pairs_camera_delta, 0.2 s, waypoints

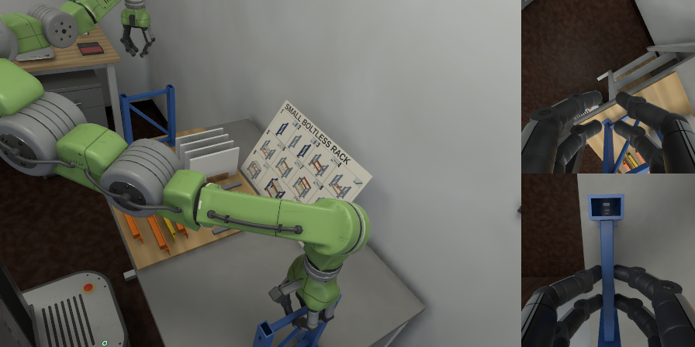R 77 265 691, -13 74 65, -52 -61 59, 5, tips 18 -11 146, 18 11 146, -18 11 146, -18 -11 146. L -429 -433 1278, -13 75 65, 99 11 6, 14, tips 18 15 147, 18 -15 147, -18 -14 147, -18 15 146. Base. Camera 872, 13 -74 -65

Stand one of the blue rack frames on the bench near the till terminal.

R: position x=-1 y=+1 z=+3 grip=-5 thumb thumb_x=+0 thumb_y=+23 thumb_z=-12 index index_x=+0 index_y=-33 index_z=-20 middle middle_x=+0 middle_y=-32 middle_z=-20 ring ring_x=+0 ring_y=+32 ring_z=-20 | L: position x=+0 y=+0 z=+0 rotation rx=-0.1 ry=+0.0 rz=-0.1 grip=+1 thumb thumb_x=+0 thumb_y=+0 thumb_z=+0 index index_x=+0 index_y=+0 index_z=+0 middle middle_x=+0 middle_y=+0 middle_z=+0 ring ring_x=+0 ring_y=+0 ring_z=+0 | base forward=+0 left=+0 turn_left=+0.0
